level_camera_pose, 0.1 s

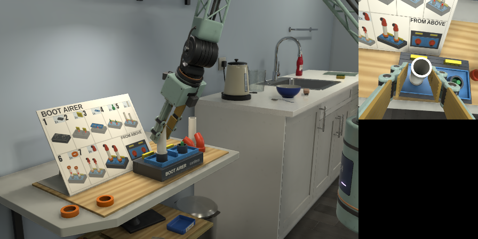R -64 355 1242, -38 86 34, 65 -1 76, 49. Base. Camera 518, 0 24 97, 100 0 0
R484589560462586534565499576049 B500500500

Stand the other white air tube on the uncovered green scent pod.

R486580559462586534565499576049
